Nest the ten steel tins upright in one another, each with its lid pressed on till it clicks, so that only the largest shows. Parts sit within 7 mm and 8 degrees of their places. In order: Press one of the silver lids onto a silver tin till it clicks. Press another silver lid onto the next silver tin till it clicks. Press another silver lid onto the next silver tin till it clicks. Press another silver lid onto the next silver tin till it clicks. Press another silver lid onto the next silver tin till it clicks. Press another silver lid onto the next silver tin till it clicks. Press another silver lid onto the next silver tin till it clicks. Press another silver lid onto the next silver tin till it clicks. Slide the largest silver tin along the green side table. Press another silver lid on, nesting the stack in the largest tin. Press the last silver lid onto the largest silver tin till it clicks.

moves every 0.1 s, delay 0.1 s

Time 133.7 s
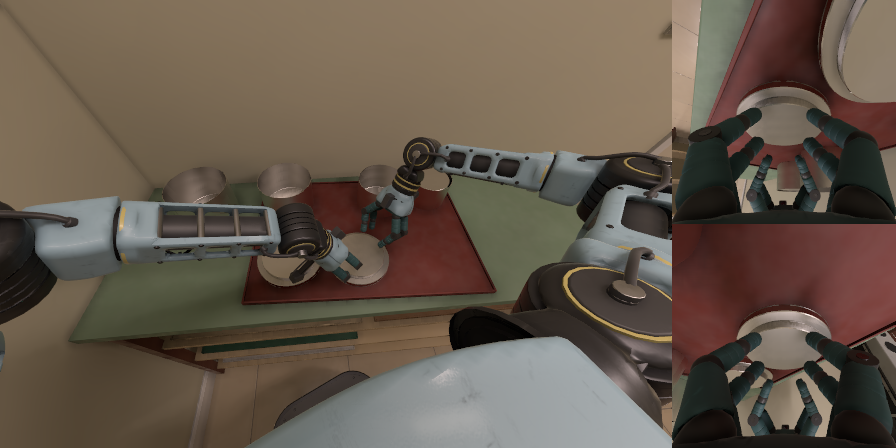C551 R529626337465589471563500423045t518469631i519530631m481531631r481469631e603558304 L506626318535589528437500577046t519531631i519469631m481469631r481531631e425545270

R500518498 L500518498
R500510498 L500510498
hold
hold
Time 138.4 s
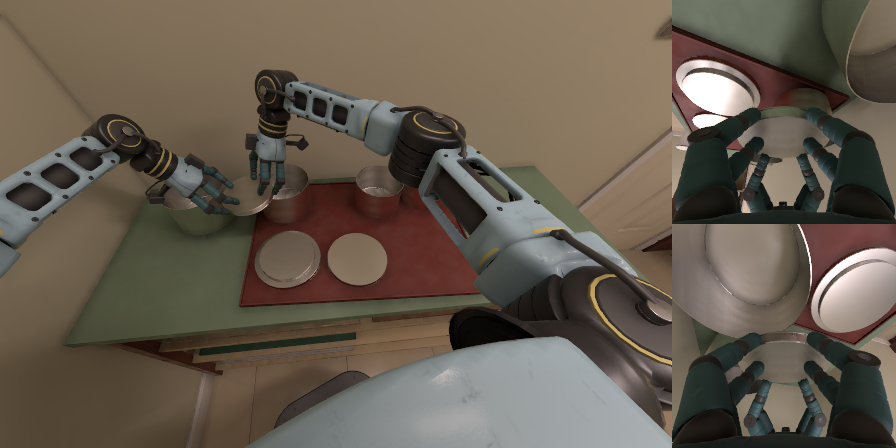C551 R457601361469594484545500411047t518469631i519531631m481531631r481469631e537553325 L435603350547585524454500589046t519530632i519468631m481469631r481531631e406553260

B499491493
B499490493
B500490493
Lt498497499 B500490493
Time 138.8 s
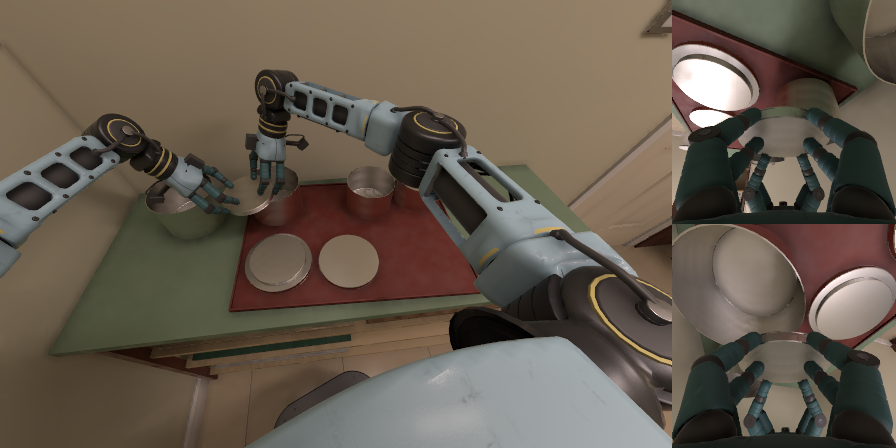C551 R457601361469594484545500411046t519469632i519531631m481531631r481469631e536553325 L435603350547585524454500589046t519531631i519469631m481469631r481531631e405552260

Li500505499 B500490493
L505499500 B500490493
Rt499503499 Lt499497500 B500491494
B499493495
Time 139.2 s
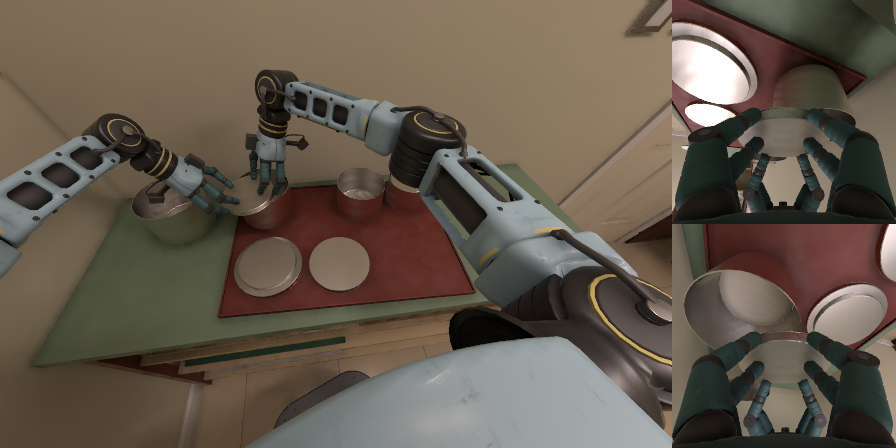C551 R457601361468594484545500411046t519469632i519532631m481531631r481469631e537553325 L435603350547585524454500589046t518532631i519469631m481469631r481531631e406553260

Ri500494499 Li500505500 B499494496
B500495496
Lt499496500 B500496497
hold
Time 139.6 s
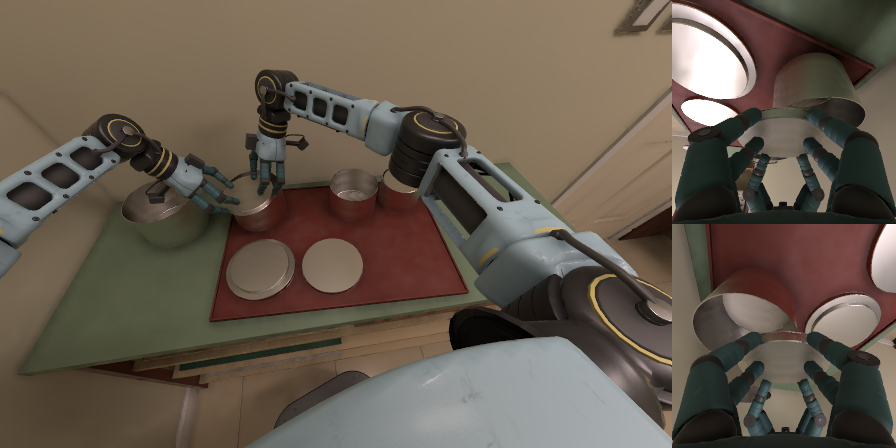C551 R457601361468594484545500411046t519469631i519531631m481531631r481469631e536553325 L435603350547585524454500589046t518531631i519469631m481469631r481531631e405553260

Ri500494499
B500499499
B500497498
B500495497
